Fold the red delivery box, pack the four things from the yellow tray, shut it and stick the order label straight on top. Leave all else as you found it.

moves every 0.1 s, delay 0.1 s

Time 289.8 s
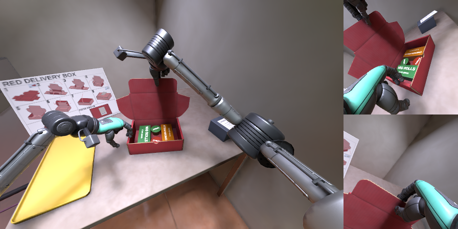C535 R485543371498593537495462593002t515536624i524552626m507553626r490540566l479539560e555553304 L452592333509598515443517419044t515483624i524423625m506424625r490460566l478461560e395583240 E490526

Rt502516494i498492497m499493496r500500498l500500499
Rt504531485i496484493m498486491r500500497l501500497
Rt506540477i494479490m498481488
Rt506537478i496479489m497482488r500500497l501501497 Lm500492504
Rt506538478i498478489m496481488r500500497l501500497
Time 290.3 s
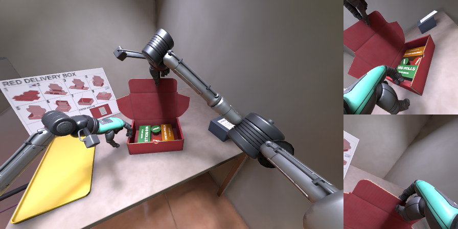C535 R485543371498593537495463593000t515539623i522551625m507552625r490540563l479539557e555553304 L452592332509598515443517419044t515483624i524423625m506424625r490460566l478461560e395583240 E490526

Rl501500498
Ri494479489r500500497l500500498 Lm500491504
hold
Rr500501497l500500498
hold
Ri493480490r500501498l500501498
hold
